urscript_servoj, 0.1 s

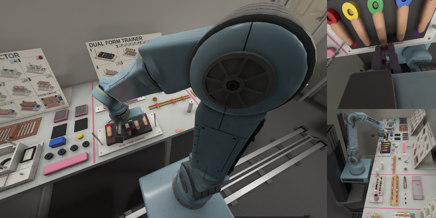R joints 8 1 45 127 -18 61 21, 324 192 73, 0 0 -100, 1 -100 0, 14. Torso joints 296. Base. Camera 13 155 502, 61 -26 -75, -38 -92 0
servoj([0.1333, 0.0261, 0.7807, 2.2082, -0.3186, 1.0701, 0.3652])
rq_move(207)
set_torso([0.296])
set_base([0.000, 0.000, 0.0000])

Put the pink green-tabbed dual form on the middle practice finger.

servoj([0.1300, 0.0348, 0.7812, 2.2120, -0.3140, 1.0601, 0.3919])
rq_move(220)
